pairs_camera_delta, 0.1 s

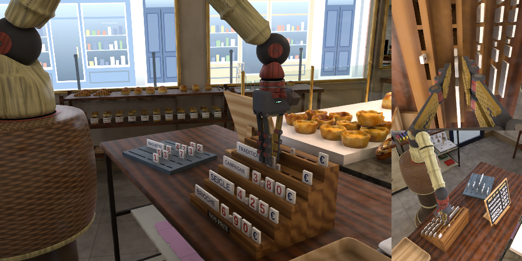R 203 67 918, 4 97 25, -88 15 -45, 21. Base. Camera 473, -2 -97 -25

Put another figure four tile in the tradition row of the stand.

position x=-1 y=-13 z=-3 | base forward=+0 left=+0 turn_left=+0.0
